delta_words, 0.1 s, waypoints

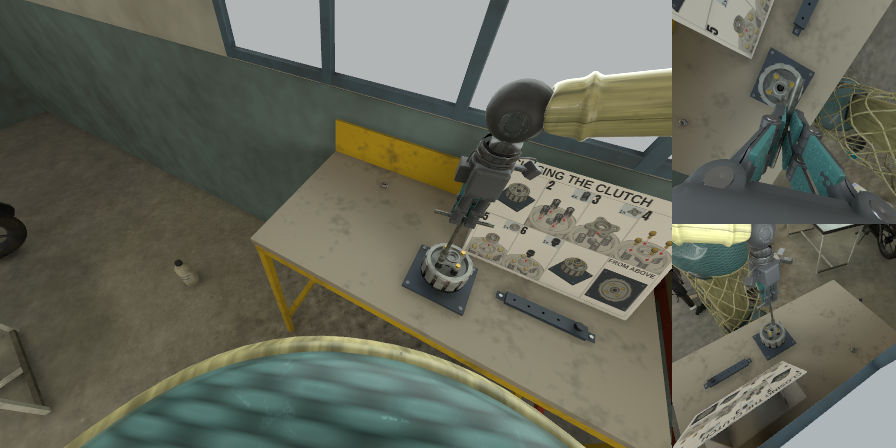R 267 449 391, 0 100 0, -34 0 -94, 8. Base. Camera 728, 0 77 63, 100 0 0

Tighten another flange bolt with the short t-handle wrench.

R up 1 cw 48 close 7 B500500500
